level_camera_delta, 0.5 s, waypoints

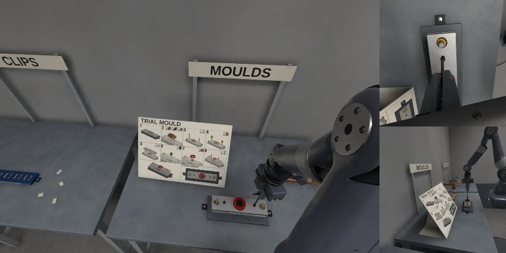R 261 635 302, -3 100 0, 11 0 -99, 4. Base. Camera 796, 0 69 72, 100 0 0

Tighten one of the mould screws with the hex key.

R500502499500505500496 B500500500
